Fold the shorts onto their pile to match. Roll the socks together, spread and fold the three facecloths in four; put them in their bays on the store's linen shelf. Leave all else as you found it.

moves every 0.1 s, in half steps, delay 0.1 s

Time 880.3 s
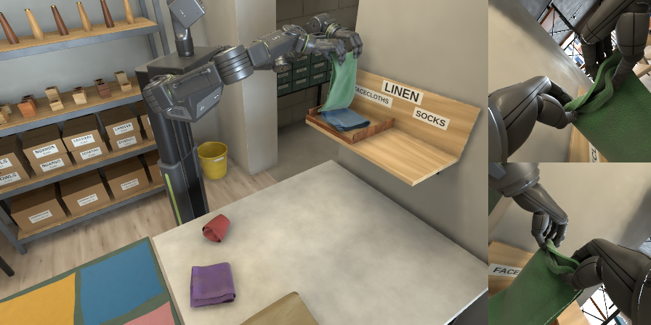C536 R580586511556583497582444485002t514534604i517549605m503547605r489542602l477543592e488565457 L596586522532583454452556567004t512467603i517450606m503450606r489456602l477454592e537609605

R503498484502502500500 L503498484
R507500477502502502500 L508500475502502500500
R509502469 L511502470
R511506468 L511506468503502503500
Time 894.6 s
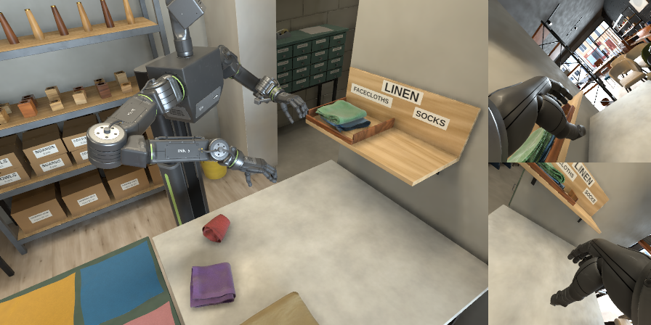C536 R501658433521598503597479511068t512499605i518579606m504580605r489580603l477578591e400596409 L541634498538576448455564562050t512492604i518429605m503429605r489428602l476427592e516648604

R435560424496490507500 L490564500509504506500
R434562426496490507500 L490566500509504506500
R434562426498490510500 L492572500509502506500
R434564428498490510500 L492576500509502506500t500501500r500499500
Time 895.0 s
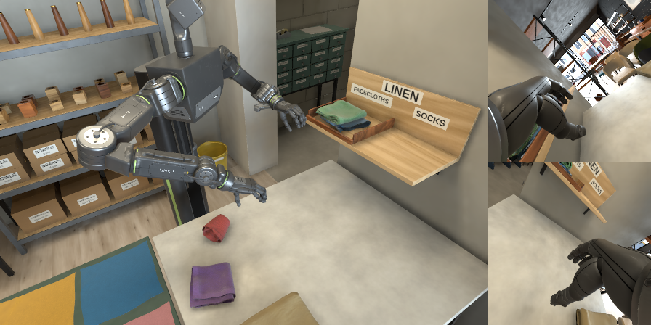C536 R491668421517599502597483517068t512499605i518579606m504580605r489580603l477578591e393598412 L539645497534580451455560566051t512492604i518429605m503429605r489428602l476426592e513650605

R436562429496490507500 L494578501507502506500
R435564431496490507500 L494580501507504504500
R437564433496490507500 L494584501507504506500e480510508
R438566435498490510500 L494586501509504506500i500499500m500499500l501499500e480510506
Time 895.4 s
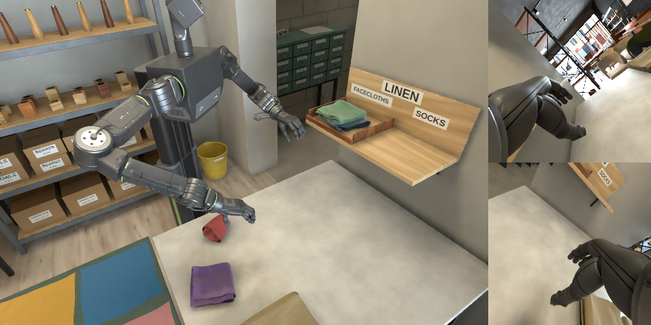C536 R480678409512599502597488522068t512499605i518579606m504580605r489580603l477578591e391599413 L538657497531583454454556569052t512493604i518429605m503428605r489428602l476426592e508653607

R440568440498490510500 L494588501509502506500e481510502
R443568442496490507500 L494590501509502506500t500501500r500499500
R444570447496490507500e533510489 L496590501507502506500
R446570449496490507500e533520489 L495592503509502506500i500499500m500499500e488514497
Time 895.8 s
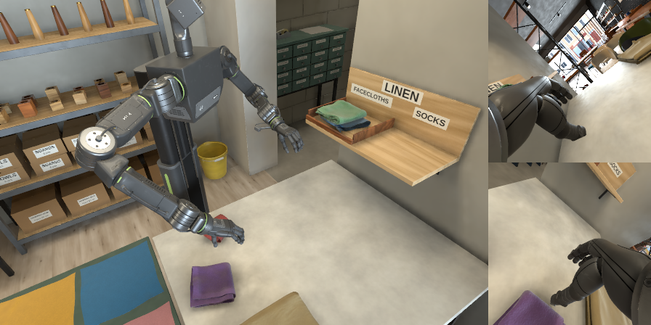C536 R471690399507600502596493528068t512499605i518579606m504580605r489580603l477578591e396599411 L537672496528586458453551572053t512493604i518428605m503428605r489427602l477426592e505655607

R448572456496490507500e535530491 L495594503511504506500e487512493
R451574461496492507500e534538493 L497596503513504507500t500501500r500499500l500499500e492506488
R454578465497494505500e531550499 L497602505516506510500e495506485
R455580470499494506500e524562503 L496604507518504510500e500506482
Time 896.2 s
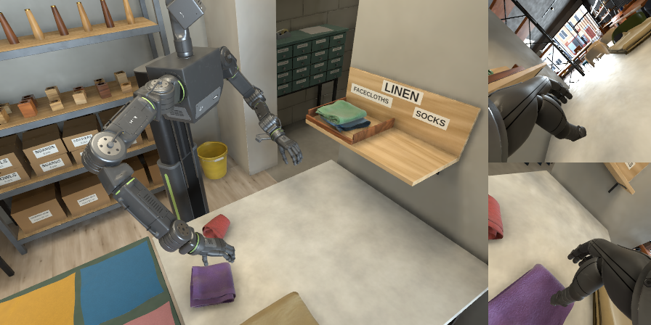C536 R464700392503600501594497533068t512499605i518579606m504580605r489580603l477578591e400603410 L537685497524589462453545576054t512494604i518427605m503427605r489427602l477426592e504656606

R462570477499496506500e517560506 L496592507516504510500e502506482
R469554485e513546507 L499572506512504509500
R479532491e507530506 L499544506
hold
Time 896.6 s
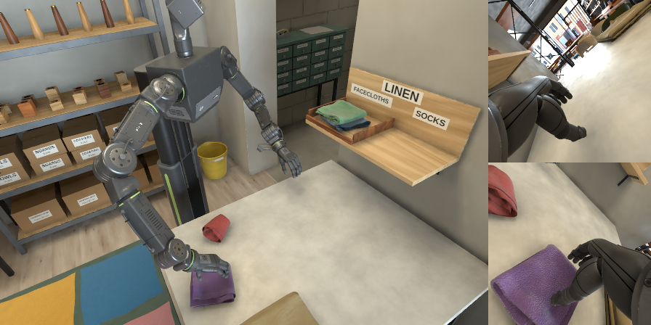C536 R458711387500600501594499535068t512499605i518579606m504580605r489580603l477578591e403612411 L536701497519593469453536580055t512494604i518427605m503427605r489426602l477425592e504657603

hold
hold
hold
hold
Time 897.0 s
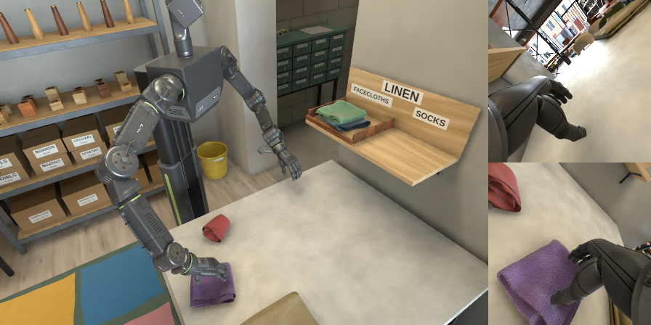C536 R456713386500600500594500535068t512499605i518579606m504580605r489580603l477578591e403613411 L536704498517594471453534581055t512494604i518427605m503427605r489426602l477425592e504657603

hold
hold
R503498505 L501500504
hold
R503498505 L503500505
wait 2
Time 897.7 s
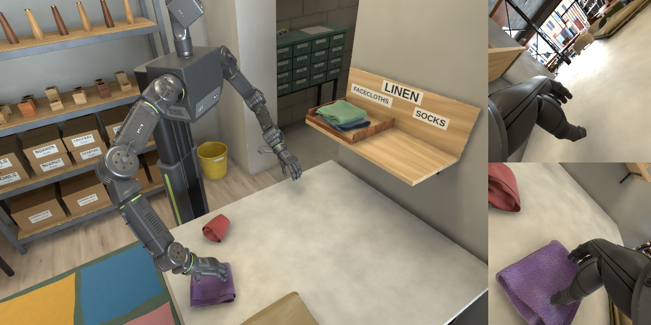C536 R457713387500600500594500535068t512499605i518579606m504580605r489580603l477578591e404613411 L537704498517594471453534581055t512494604i518427605m503427605r489426602l477425592e504657603

hold
R499502504
R499506504
R499512504
R500516502
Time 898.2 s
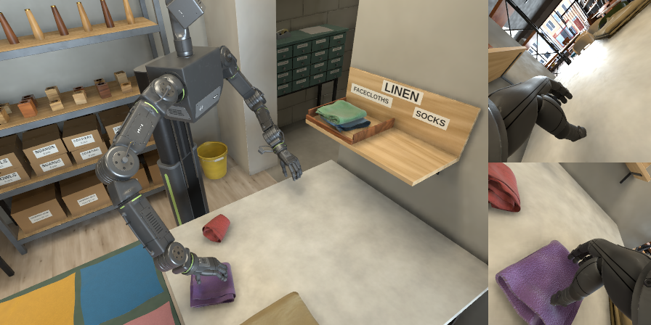C536 R457714387500600500594500535068t512499605i518579606m504580605r489580603l477578591e404614411 L537704498517594471453534581055t512494604i518427605m503427605r489426602l477425592e504657603

R498518502
R497520503
R497518503e501524506
R499512504498500500500i500501500r500499500l500502499e497518505
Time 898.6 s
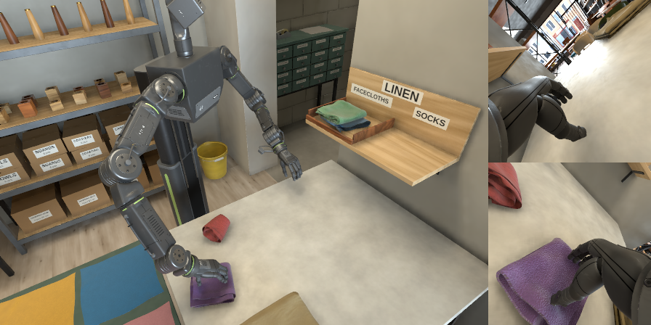C536 R457717387500600500594500535068t512499605i518579606m504580605r489580603l477578591e405616411 L537704498517594471453534581055t512494604i518427605m503427605r489426602l477425592e504657603

Rt501505501i500499500m500499500r500495500l500499501
R500502502t501510501i500496500m500497500
Rt501512501i500495501
Ri500496500m500497500
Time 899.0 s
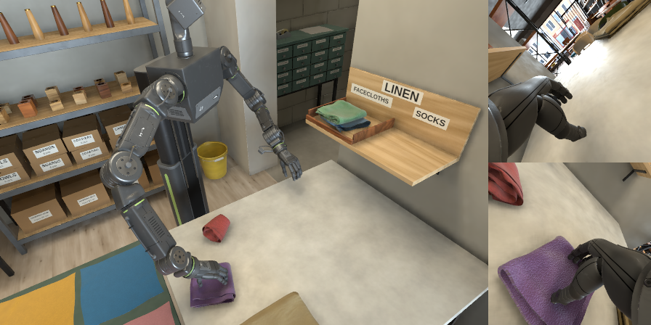C536 R457719387500600500594500535059t513505606i518577606m504578605r489576603l477576591e404619412 L537704498517594471453534581055t512494604i518427605m503427605r489426602l477425592e505657603

Rt500503500r500498500l500498501
Rt500498499i500500499
Rt499495499r500497500l500497500
Rm500498500r500497500l500497500
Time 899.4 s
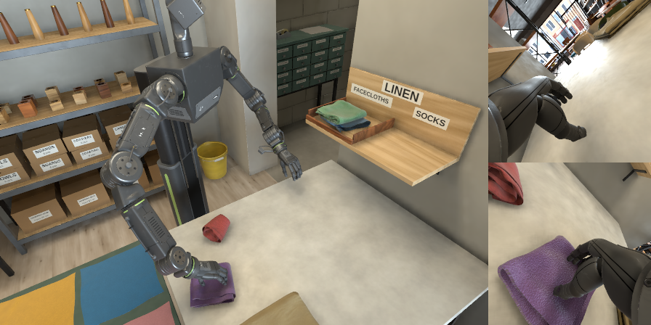C536 R457719387500600500594500535053t513509605i518574606m504576605r490574602l477575592e405619412 L537704498517594471453534581055t512494604i518427605m503427605r489426602l477425592e505657603

R500500502t500498500i500499500m500497500r500496500l500497500
R500502502t500499500
hold
R497502503
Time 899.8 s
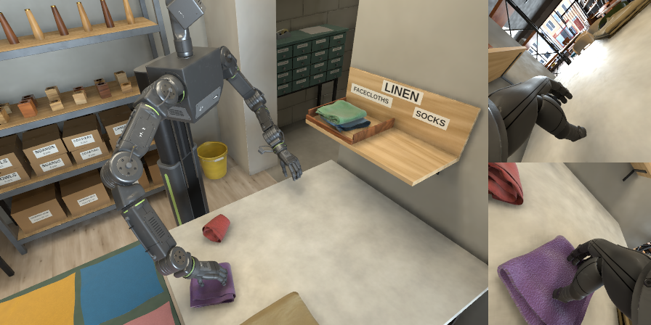C536 R457719387500600500594500535055t513506605i518574605m504574605r490570603l477571592e405619412 L537704498517594471453534581055t512494604i518427605m503427605r489426602l477425592e505657603

R497502503t500499500i500501500
hold
R500502502
R500502502
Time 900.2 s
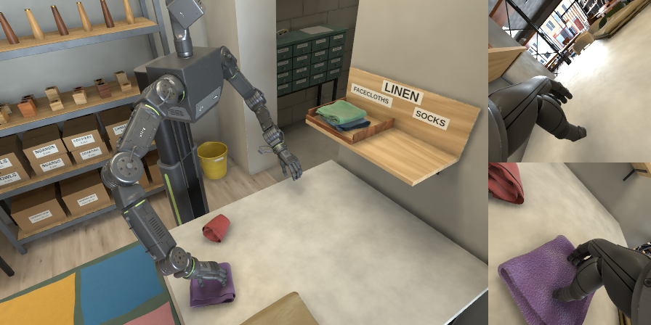C536 R457720387500600500594500535055t513506605i518574605m504574605r490570603l477571592e405619412 L537704498517594471453534581055t512494604i518427605m503427605r489426602l477425592e504657603

hold
hold
Rt500498500
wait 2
R503500505
R510500508500504500500
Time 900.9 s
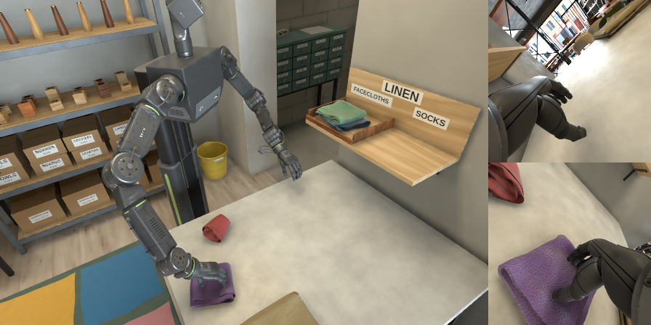C536 R457720387500600500594500535056t513505605i518574605m504574605r490570603l477571592e405620412 L537704498517594471453534581055t512494604i518427605m503427605r489426602l477425592e505657603

R522500513500506500500
R531500517500510500500m500501500
R539500519500510500500
R542500522500512500500
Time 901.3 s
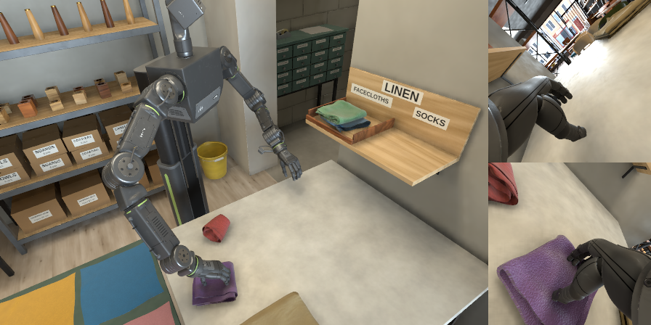C536 R461720389500600500595500531056t512504605i518574606m504573605r490569602l477571592e406620412 L537704498517594471453534581055t512494604i518427605m503427605r489426602l477425592e505657603

R542500522500512500500
R544500522500512500500
R544500522500512500500
R544500524500512500500
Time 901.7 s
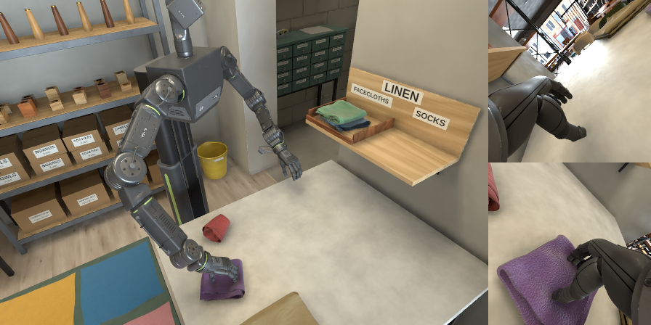C536 R468720392500600500597500525056t512504605i518574606m504573605r490569602l477571592e408620412 L537704498517594471453534581055t512494604i518427605m503427605r489426602l477425592e505657603

R544500522500512500500
R542500522500512500500
R542500522500512500500
R542500522500514500500
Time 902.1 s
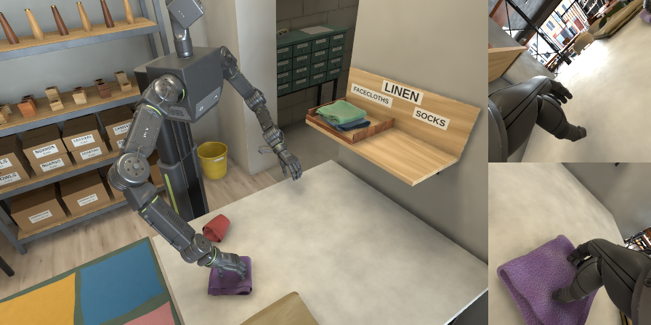C536 R475720395499600500598501518056t512504605i518574606m504573605r490569602l477571592e410620412 L537704498517594471453534581055t512494604i518427605m503427605r489426602l477425592e505657603

R540500521500512498500
R533500517500510498500
R522500513
R512500509500504500500
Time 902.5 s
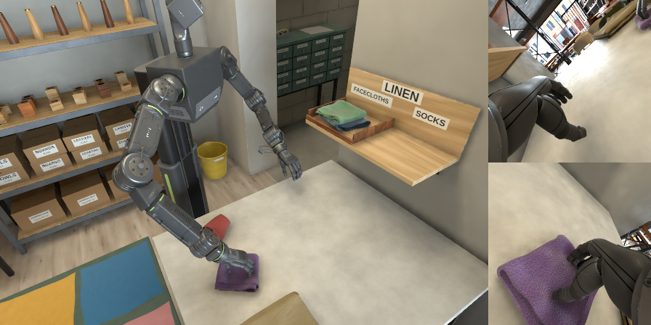C536 R480720398500600500599500512056t512504605i518574606m504573605r490569602l477571592e413621411 L537704498517594471453534581055t512494604i518427605m503427605r489426602l477425592e504657603

hold
hold
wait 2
R503502505
R510502510500504500500
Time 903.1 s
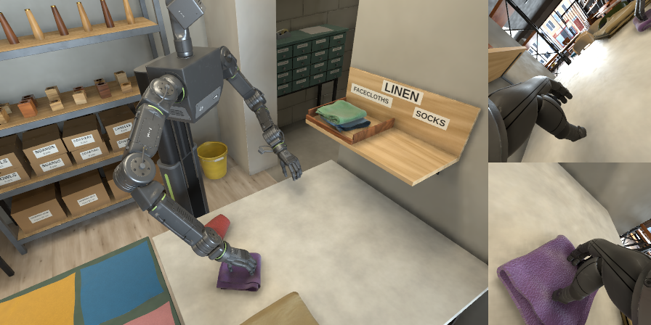C536 R481720398500600500599500511056t512504605i518574606m504573605r490569602l477571592e414620411 L537704498517594471453534581055t512494604i518427605m503427605r489426602l477425592e505657603

R521500517500508500500
R532500523500510500500
R541500529500512500500
R542502532500514500500
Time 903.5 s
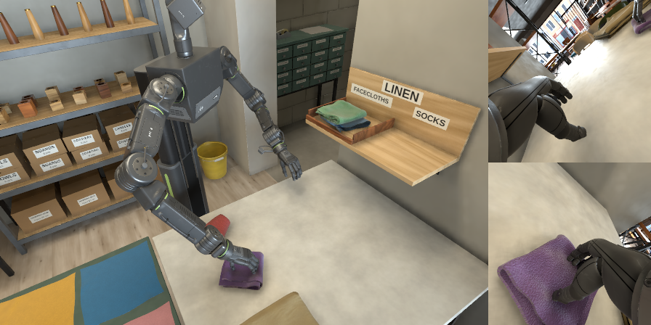C536 R485720401500600500600500507056t512504605i518574605m504573605r490569602l477571592e417620411 L537704498517594471453534581055t512494604i518427605m503427605r489426602l477425592e505657603

R544500534500514500500
R542500534500514500500
R542500534500514500500
R542502534500516500500
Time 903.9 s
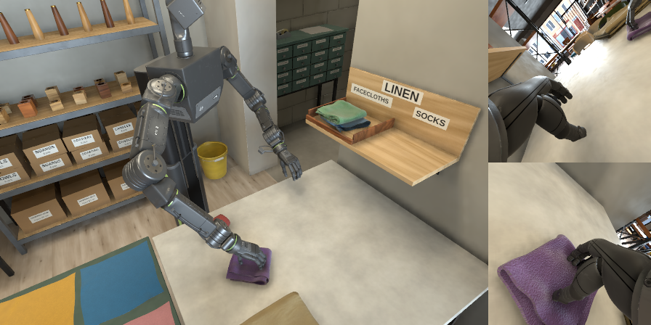C536 R492720406500600500600500499056t512504605i517574605m504573605r490569602l477571592e425617410 L537704498517594471453534581055t512494604i518427605m503427605r489426602l477425592e504657603

R541502536500516500500
R541500536500516502500
R539500537500514502500
R539502537500514502500
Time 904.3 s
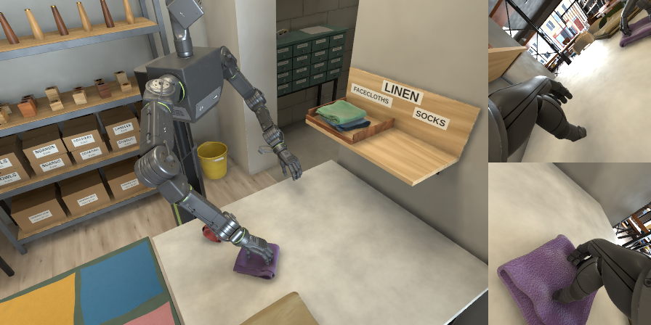C536 R498721410500600501600500492056t512504605i517574605m504573605r490569602l477571592e433615410 L537704498517594471453534581055t512494604i518427605m503427605r489426602l477425592e504657603

R539502537498514500500
R537502537500516500500
R537502537500516500500
R537502537500514500500
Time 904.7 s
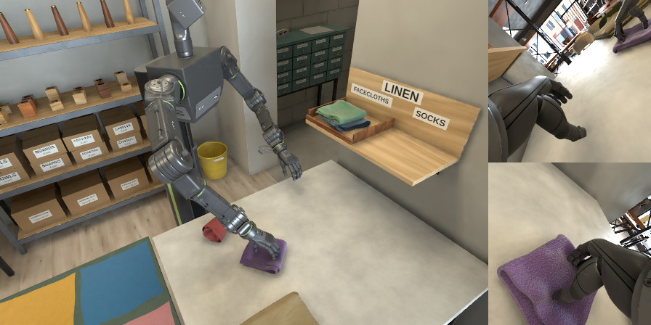C536 R505721416500600500598500482056t512504605i517574605m504573605r490569602l477571592e444613412 L537704498517594471453534581055t512494604i518427605m503427605r489426602l477425592e504657603

R530502531500512500500
R520502521
hold
hold
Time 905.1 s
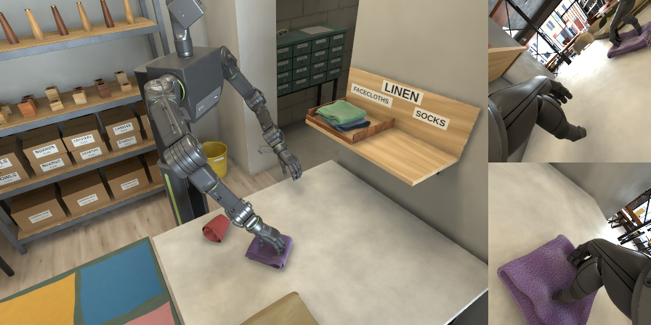C536 R509721421501600500597500476056t511504605i517574605m504573605r490569602l477571592e453611415 L537704498517594470453534581055t512494604i518427605m503427605r489426602l477425592e504657603

hold
hold
hold
R498494502499498496500
R497484503496498491500r500502500l500502500
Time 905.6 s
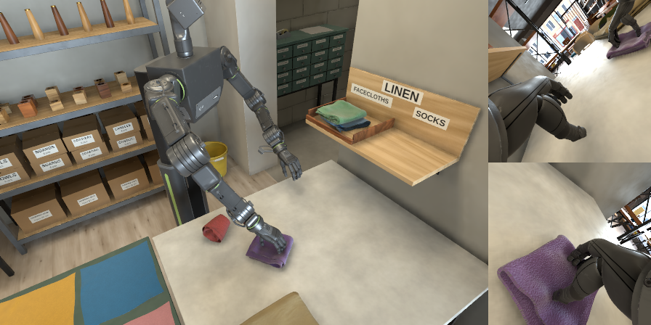C536 R510721421501600500597500476056t511504605i517574605m504573605r490569602l477571592e453611415 L537704498517594470453534581055t512494604i518427605m503427605r489426602l477425592e504657603

R495474503495496485500t501499500i500502500m500503500r500505500l500505499
R495464503495496478500t501498500i500502500m500503500r500507500l500506499e443504479
R496458501495494476500t501498499i500502500m500503500r500506500l500503499e429510478
R494456499495494478500l500502500e425510479
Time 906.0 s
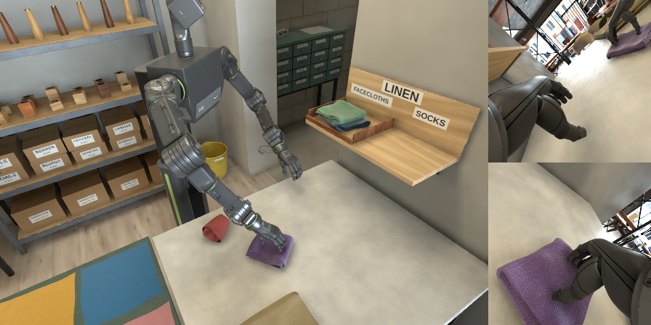C536 R510717421509600498597491478060t512503605i517576606m504576605r490575603l477577591e446611412 L537704498517594470453534581055t512494604i518427605m503427605r489426602l477425592e504657603

R494456499496492479500l500501500
R494458499496492481500
R496456501496490481500l500501500e437506490
R496458499496492481500
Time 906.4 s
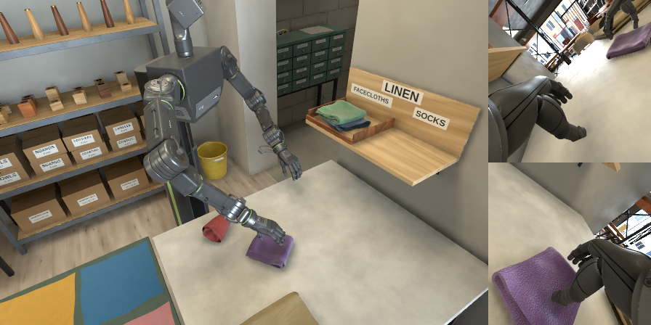C536 R509710421520598496596479483062t513502604i518576606m504577605r489577603l477578591e435612409 L537704498517594470453534581055t512494604i518427605m503427605r489426602l477425592e504657603

R494464501498492483500
R494472499499494487500
R496482501500496492500
hold
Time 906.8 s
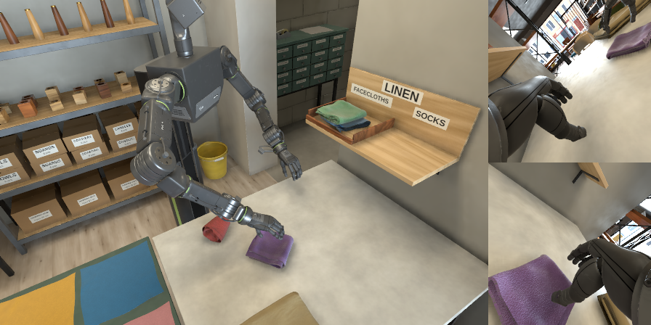C536 R509705421528596495595472487062t513502604i518576606m504577605r489577603l477578591e429612409 L537704498517594471453534581055t512494604i518427605m503427605r489426602l477425592e504657603

hold
hold
hold
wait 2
R498500502
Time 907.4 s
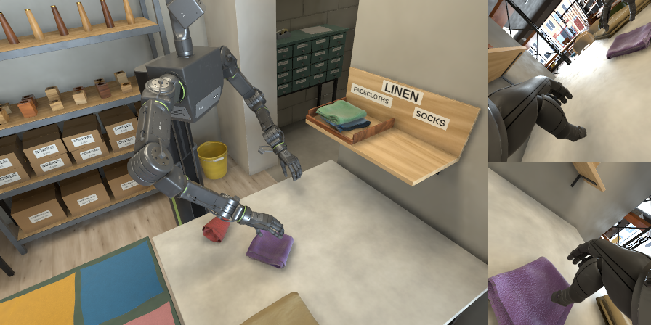C536 R509704420530595496595470487062t513502604i518576606m504577605r489577603l477578591e428612409 L537704498517594471453534581055t512494604i518427605m503427605r489426602l477425592e504657603

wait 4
R501496506502498498500
R506494518507494497500
R513488536513488495500
R517484555522480495500e504506501
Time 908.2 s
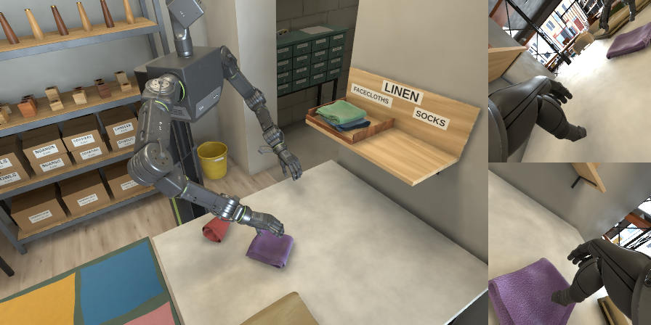C536 R509704422531595498595469488062t513502604i518576606m504577605r489577603l477578591e428612409 L537704498517594471453534581055t512494604i518427605m503427605r489426602l477425592e504657603

R518482569529474496500e502510502
R511482580533468501500e502510502
R502488582533466509500e499514504
R492496574528468521500
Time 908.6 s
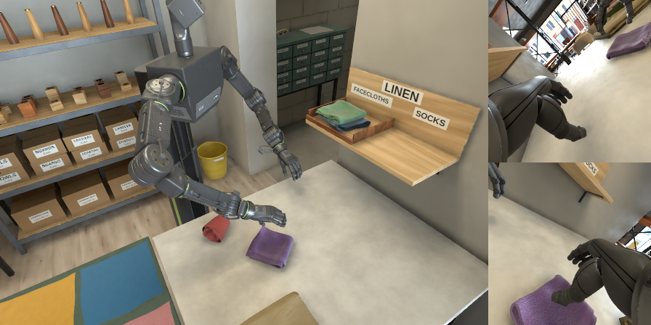C536 R512701433531594517595469497062t513502604i518576606m504577605r490577603l477578591e428614409 L537704498517594471453534581055t512494604i518427605m503427605r489426602l477425592e504657603

R482506555520474531500
R477514530506484536500e499516504
R477520503495496540500e495518505
R483522474484510537500e495518505
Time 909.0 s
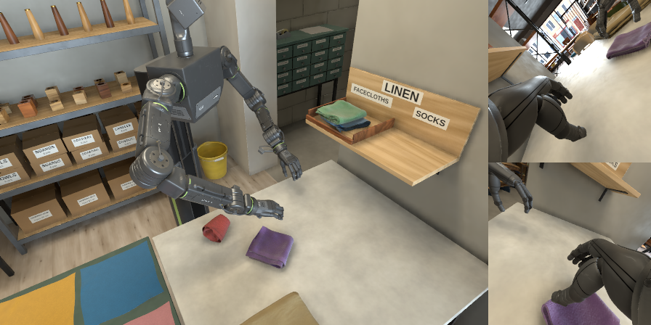C536 R508703442510595530599487509062t513502604i518576606m504577605r490577603l477578591e427616410 L537704498517594471453534581055t512494604i518427605m503427605r489426602l477425592e504657603

R491520447472524533500e495516505
R502512427466532523500e497512503
R510502418464538515500e497512503
R515494421466538505500e497510503
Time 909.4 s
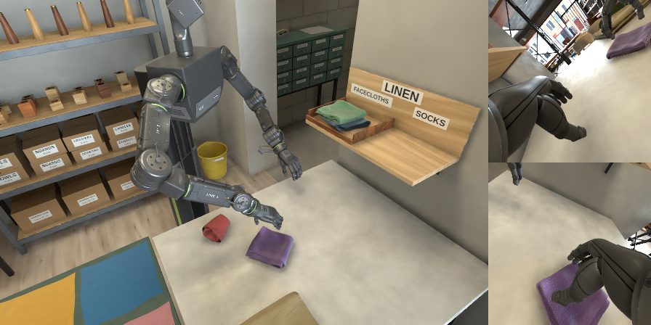C536 R507706431497599514600503495062t513502604i518576606m504577605r489577603l477578591e426619410 L537704498517594471453534581055t512494604i518427605m503427605r489426602l477425592e504657603

R515488432472534498500e495510503
R514488448479528495500e500506502
R509490467e500506502
R505494485492508498500e502502500
